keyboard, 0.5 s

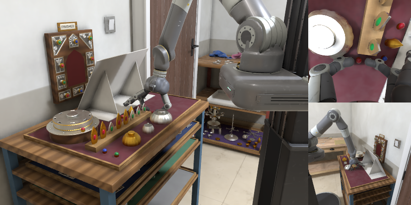R -11 466 1170, -19 98 -6, -92 -16 36, 26, tips 0 -26 158, 30 124 157, 0 24 161, -30 124 157. Base. Camera 486, 0 34 94, 100 0 0

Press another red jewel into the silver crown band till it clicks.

> x17 thumb 0 7 0 middle 0 -11 0
